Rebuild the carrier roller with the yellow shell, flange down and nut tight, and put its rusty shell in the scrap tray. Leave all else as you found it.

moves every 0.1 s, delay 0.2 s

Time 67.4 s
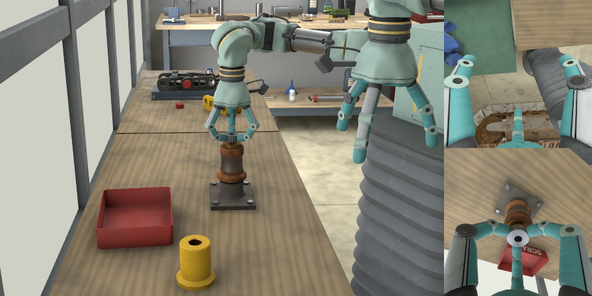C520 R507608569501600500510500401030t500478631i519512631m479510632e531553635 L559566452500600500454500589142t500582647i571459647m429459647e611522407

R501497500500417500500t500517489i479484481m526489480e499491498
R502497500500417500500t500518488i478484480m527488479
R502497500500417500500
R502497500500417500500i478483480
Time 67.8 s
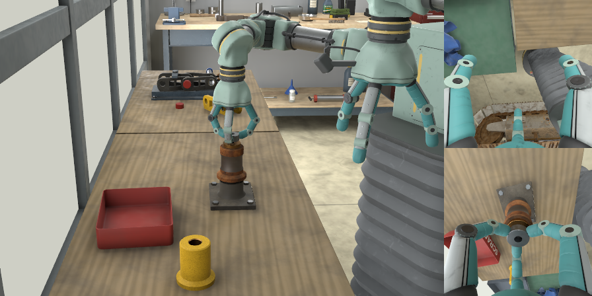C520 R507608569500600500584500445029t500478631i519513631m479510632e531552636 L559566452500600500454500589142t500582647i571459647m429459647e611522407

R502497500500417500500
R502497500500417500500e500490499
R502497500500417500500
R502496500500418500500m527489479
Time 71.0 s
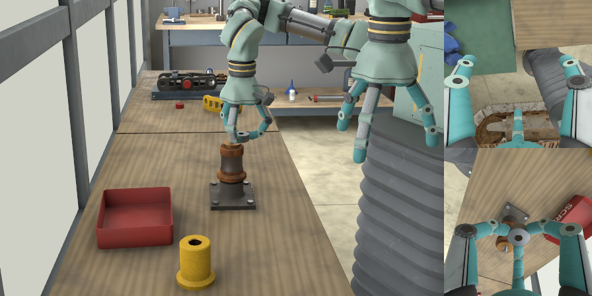C520 R512601545500600501400500494030t500477632i522510632m481511631e523534617 L559566452500600500454500589142t500582647i571459647m429459647e611522407

R511569464499534500500
R507575480499534500500
R504577491499534501500t500517488i477485480m523489482
R502570498499529501500
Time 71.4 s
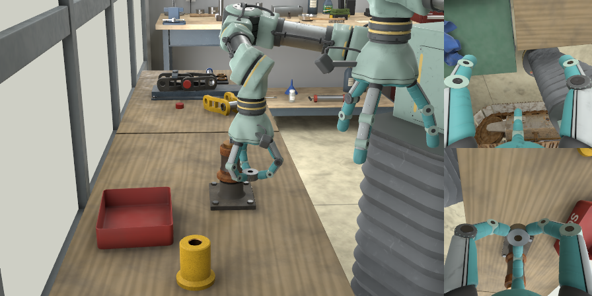C520 R516618528500600501405500530029t500477632i521510632m481511632e514542598 L560566452500600500454500589142t500582647i571459647m429459647e611522407

R501558501499522501500
R501542501i477486481m522489483
R501528501500506500500
R501517500
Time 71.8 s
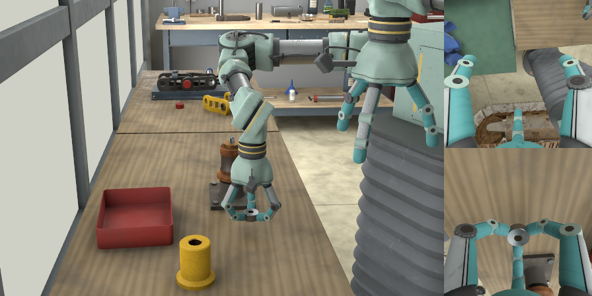C520 R516640526500600500418500557029t500477632i521510632m481511632e512558593 L560566452500600500454500589142t500582647i571459647m429459647e611522407

hold
hold
hold
R501500501t500513492i482489487m518491488
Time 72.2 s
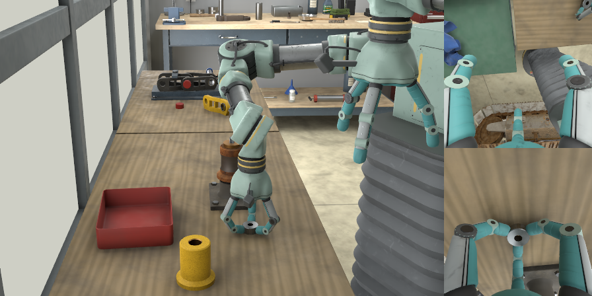C520 R516646526500600500420500560029t500477632i521511632m481511632e512564592 L560566452500600500454500589142t500582647i571459647m429459647e611522407

Rt500504498i493496497m507497497
Rt500499500i501500500m499500500
Rt500498500i502501500m498501500
Rt500497500i503502500m497502500
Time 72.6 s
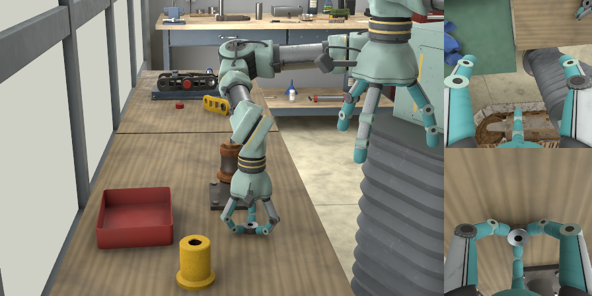C520 R516646526500600500420500560030t500477632i521511632m481511632e512564593 L560566452500600500454500589142t500582647i571459647m429459647e611522407

Rt500496500i503502500m497502500
Rt500494500i505504500m495503500
Ri503503500
Rt500497501
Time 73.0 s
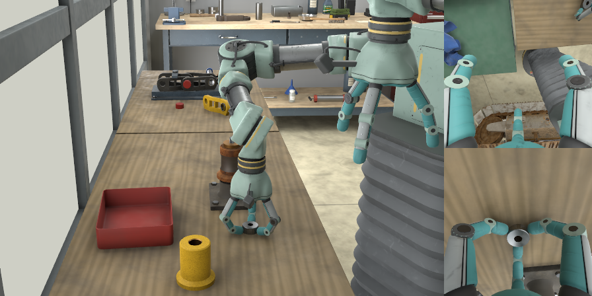C520 R516647526500600500420500560038t500473632i524513632m477513632e512564592 L560566452500600500454500589142t500582647i571459647m429459647e611522407

hold
R501496500
R501487500
R501475500
R501457501
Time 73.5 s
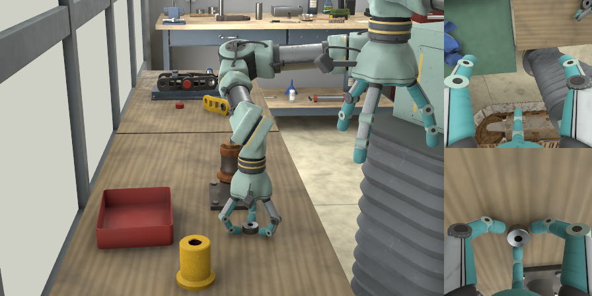C520 R517646526500600500420500560045t500469633i527515632m474515632e512564592 L560566452500600500454500589142t500582647i571459647m429459647e611522407

R501441501
R501427503
R500420507
R497420518500500500500
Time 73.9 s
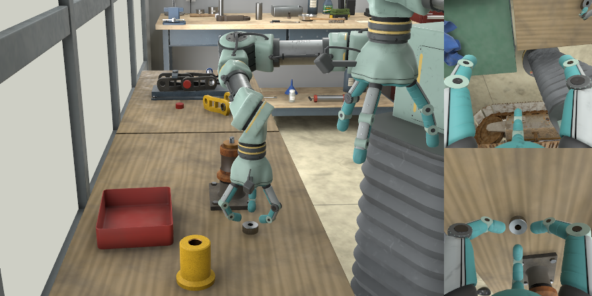C520 R516636526500600500420500560045t500469633i527515632m474515632e512557594 L560566452500600500454500589142t500582647i571459647m429459647e611522407

R494425531
R491438549
R487453563
R485470574
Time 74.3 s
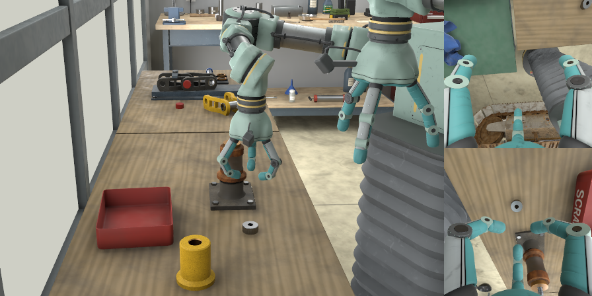C520 R515612531500600500420500560045t500469633i527515632m474515632e514543601 L560566452500600500454500589142t500582647i571459647m429459647e611522407

R483484578
R485496573
R487505563
R491518544
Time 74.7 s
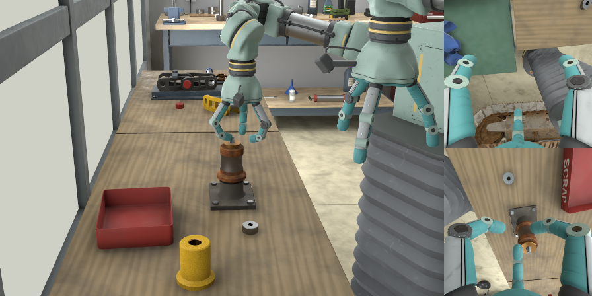C520 R511599552500600500420500560045t500469633i527515632m474515632e524538621 L560566452500600500454500589142t500582647i571459647m429459647e611522407

R495528525
R499530511
R501525503
R501518500
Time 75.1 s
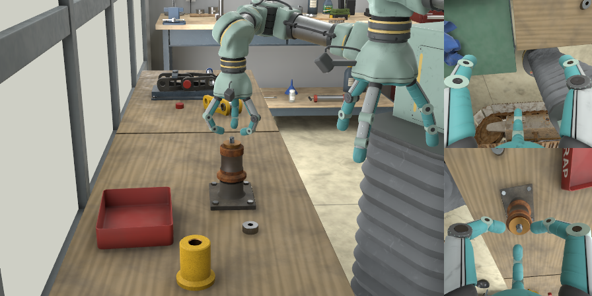C520 R507604569500600500420500560045t500469633i527515632m474515632e532543635 L560566453500600500454500589142t500582647i571459647m429459647e611522407

R502513500
hold
R502503500
Rm501500500
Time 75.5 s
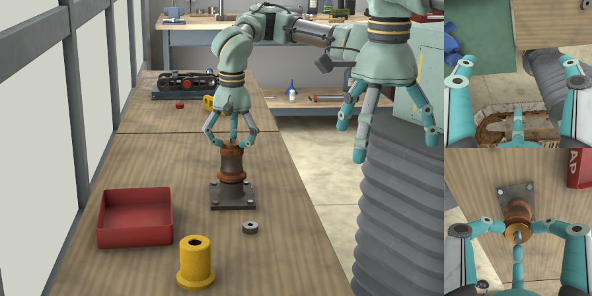C520 R507611569500600500420500560045t500469633i527515632m474515632e532546635 L559566452500600500454500589142t500582647i571459647m429459647e611522407

Rt500502500i496498499m504498499
Rt500504499i493496497m507496497
Rt500506498i491495496m508495496
R501500500t500511495i485492492m514492492
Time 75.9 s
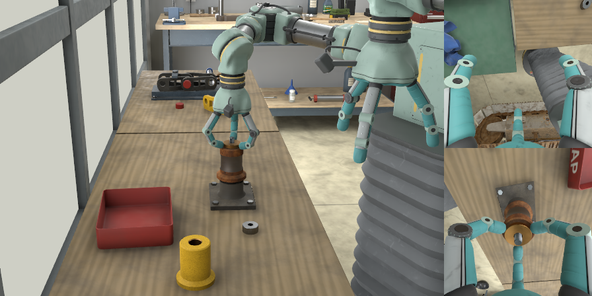C520 R507612569500600500420500560044t500470632i526515632m475515632e532546635 L560566452500600500454500589142t500582647i571459647m429459647e611522407

Rt500517491i477487484m522487484
Rt500519489i475486481m525486481
Rt500519490m525486482
Ri476486482
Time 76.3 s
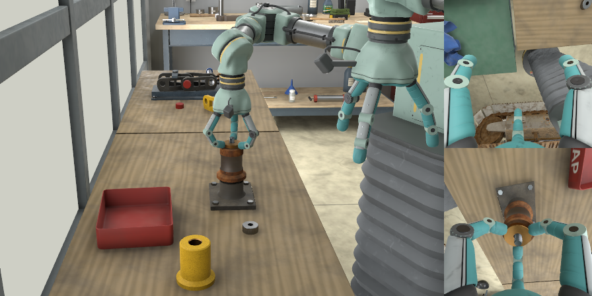C520 R507612569500600500420500560037t500473631i523513630m478512630e532546635 L559566452500600500454500589142t500582647i571459647m429459647e611522407

Ri476486483m524487483
Rt500517491m523487484
Rt500515492i479488486m520488486
R501498500m520488487
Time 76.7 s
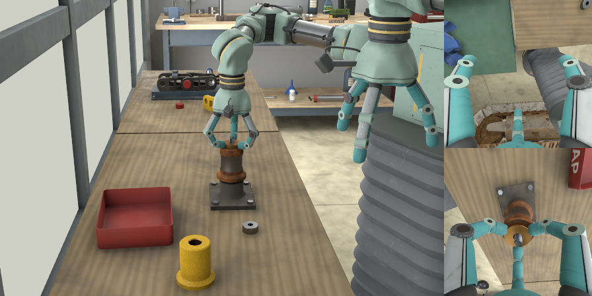C520 R507612569500600500420500560036t500473631i523513630m478512630e532546635 L560566452500600500454500589142t500582647i571459647m429459647e611522407

R501492500
R501485499
R502479499
R502475500
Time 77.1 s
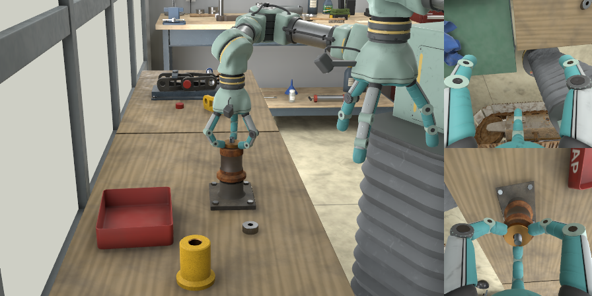C520 R507612570500600500420500560036t500473631i523512630m478512630e532546635 L559566452500600500454500589142t500582647i571459647m429459647e611522407

R503471504t500515492i479489487m520489487
R502469512
R503474529
R505483548
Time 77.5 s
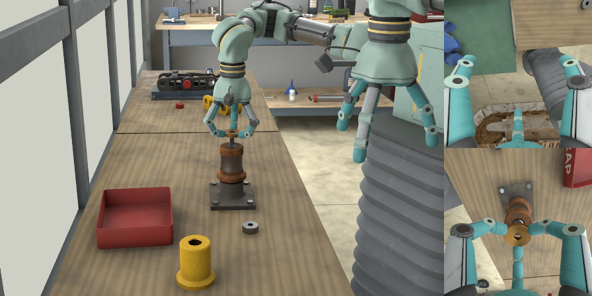C520 R507604570500600500420500560036t500473631i523513630m478512630e532544636 L559566452500600500454500589142t500582647i571459647m429459647e611522407

R506494566
R507503576
R507516577
R507529572
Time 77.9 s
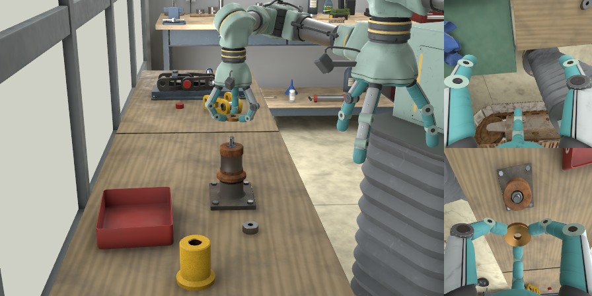C520 R508599585500600500420500560036t500473631i523513631m478513630e540545645 L560566452500600500454500589142t500582647i571459647m429459647e611522407

R506545559
R505557545
R504565528e521518510
R503569516e510510505
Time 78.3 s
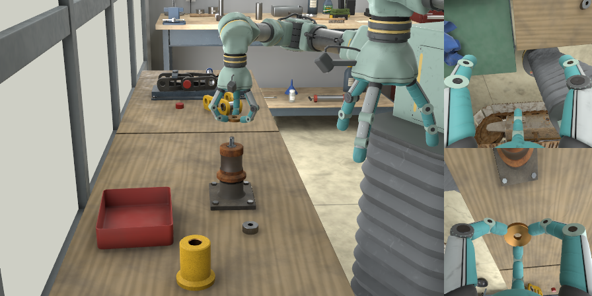C520 R510609607500600500420500560036t500473631i523513631m478513630e556557657 L560566453500600500454500589142t500582647i571459647m429459647e611522407

R502569507e499503500
R502565503e491497496
R502554501e486495494
R502541500e487495493
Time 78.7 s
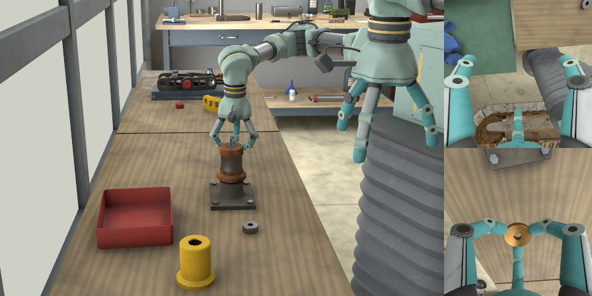C520 R510631613500600500420500560036t500473631i523513631m478513630e562561660 L559566452500600500454500589142t500582647i571459647m429459647e611522407

R502528499
R502518499
R502509499
hold
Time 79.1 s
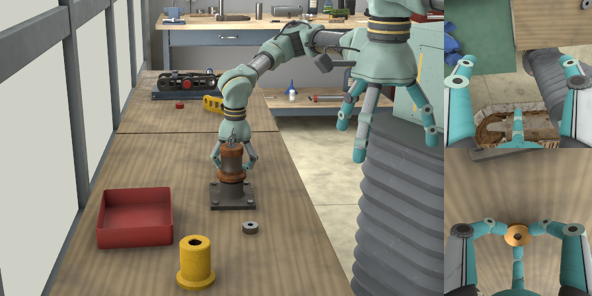C520 R510645613500600501420500560036t500473631i523513631m478513630e558560658 L559566452500600500454500589142t500582647i571459647m429459647e611522407

hold
hold
R501498500t500511495i484492491m515491492
Rt500504499i494497498m506497498
Rt500499500i500500501m501500500
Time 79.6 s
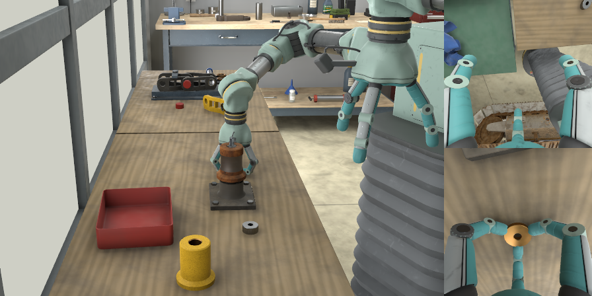C520 R510647613500600500420500560036t500473631i523513631m478513630e557560657 L560566452500600500454500589142t500582647i571459647m429459647e611522407

Rt500498500i501501500m499501500
Rt500497499i502501499m498501499
hold
R501497500
R501487499
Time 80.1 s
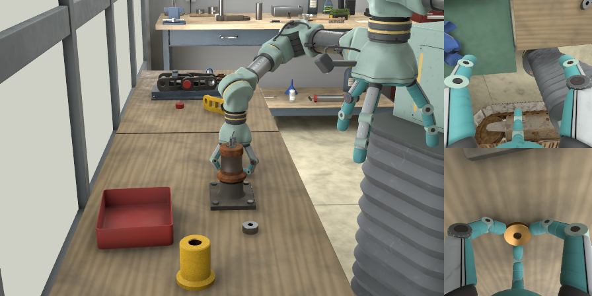C520 R510647613500600500420500560042t500470631i525514631m476514631e557560657 L560566452500600500454500589142t500582647i571459647m429459647e611522407

R501473499t500500501i501501501m498501501
R501452499
R502435499t500500501i502501501
R501421496i501501501m499501501
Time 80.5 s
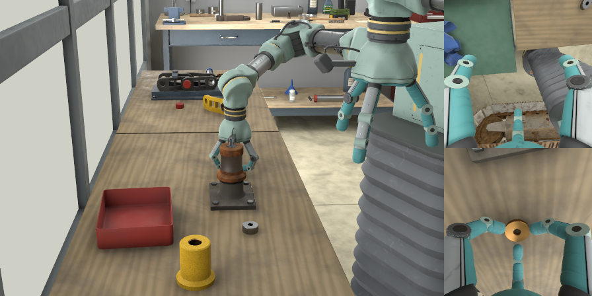C520 R510643613500600500420500560044t500469631i526515631m475514631e558560658 L559566452500600500454500589142t500582647i571459647m429459647e611522407

R501416489t500499501m499501501
R500418474i501500501
R499426458
R497443438
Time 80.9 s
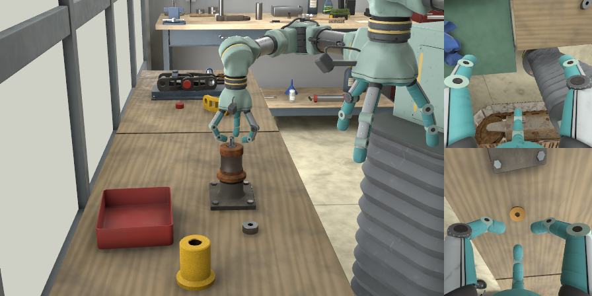C520 R510619611500600500420500560046t500469632i527516632m473515632e562559660 L560566452500600500454500589142t500582647i571459647m429459647e611522407

R497462425
R496480419
R497491421
R498498433
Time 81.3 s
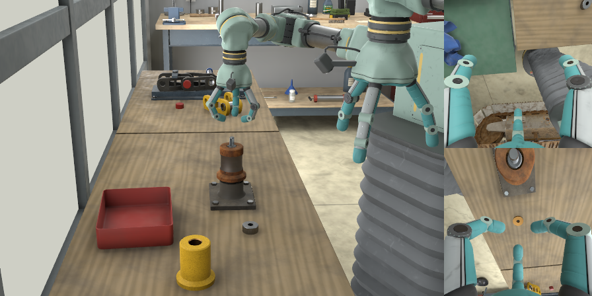C520 R508602592500600500420500560047t500468633i527515633m473516632e549553652 L559566452500600500454500589142t500582647i571459647m429459647e611522407

R499500448
R500500469
R501499484
hold
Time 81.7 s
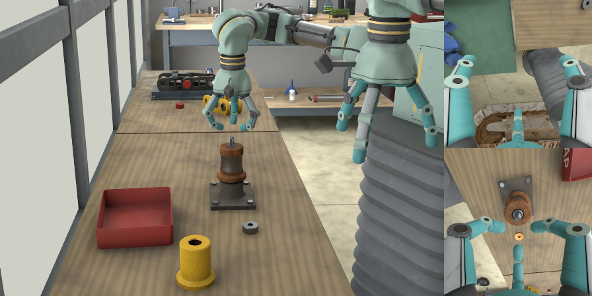C520 R507601572500600501420500560047t500468633i527515633m473516632e534547638 L559566452500600500454500589142t500582647i571459647m429459647e611522407

hold
hold
hold
Rt500498502i502501502m498501502
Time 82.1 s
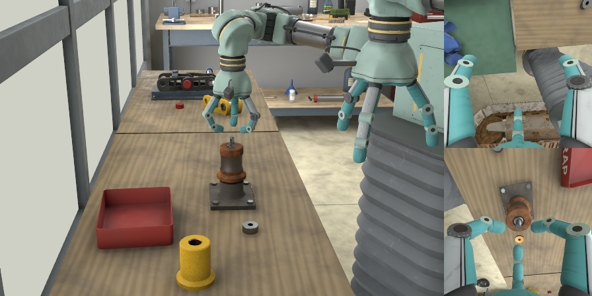C520 R507602569500600500420500560047t500468633i527515633m473516632e531547635 L560566452500600500454500589142t500582647i571459647m429459647e611522407

Rt500488510i511507510m489506510
Rt500474514i527516515m473516515
Rt500458512i535521512m464521512
Rt500466505i531518504m468518504
Rt500477499i519511499m480511499
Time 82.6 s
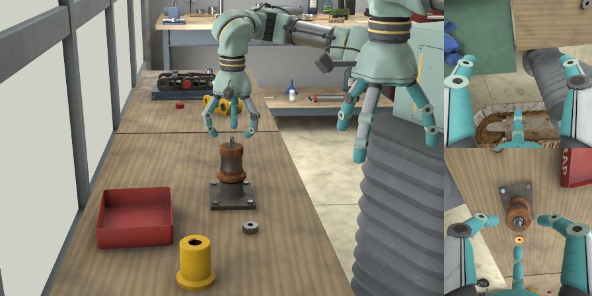C520 R507602569500600500420500560087t500450645i545526646m455526646e531547635 L559566452500600500454500589142t500582647i571459647m429459647e611522407

Rt500490498
Rm497502499
hold
R502500500t500505500i497498500m504498500
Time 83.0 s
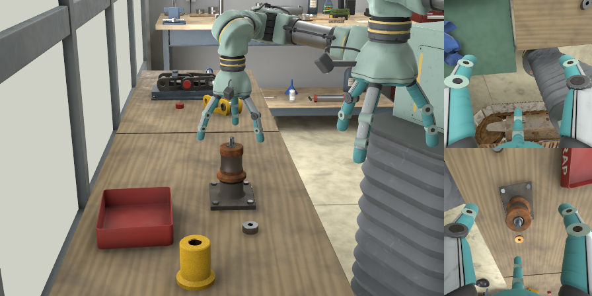C520 R507602569500600500420500560142t500419647i571541647m429541647e531547635 L560566452500600500454500589142t500582647i571459647m429459647e611522407

R501505500t500513500i490494500m510494500
R501512500i490494500m510494500
R501518500t500509499i491495499m509495499
R502522500t500506500i491495500m509495500
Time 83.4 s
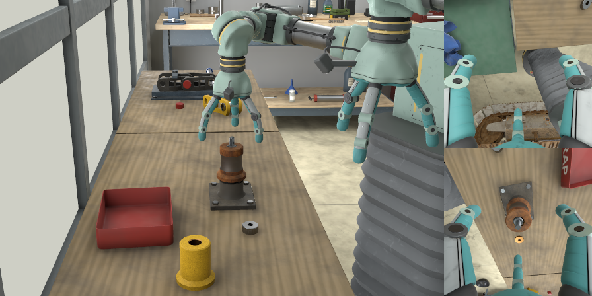C520 R507602569500600500420500560131t500427647i564537647m436537647e531547635 L560566452500600500454500589142t500582647i571459647m429459647e611522407

R502524500t500505500i491495500m510494500
R502524500t500505500i490494500m511494500
R501523500t500506500i491495500m510494500
R501520500t500507500i490494500m510494500
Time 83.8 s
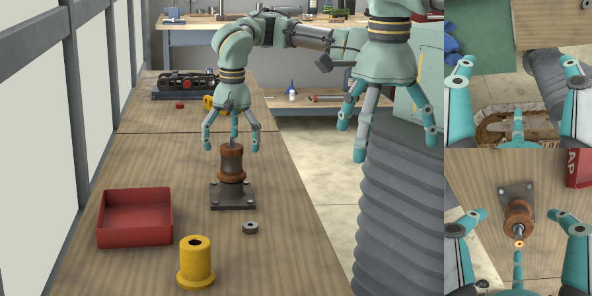C520 R507610569500600500420500560108t500436647i553531647m447530647e531550635 L559566452500600500454500589142t500582647i571459647m429459647e611522407

R501513500t500508500i490494500m510494500
Rt500508500i496498500m504498500
Rt500509500i496498500m504498500
Rt500509500i497498500
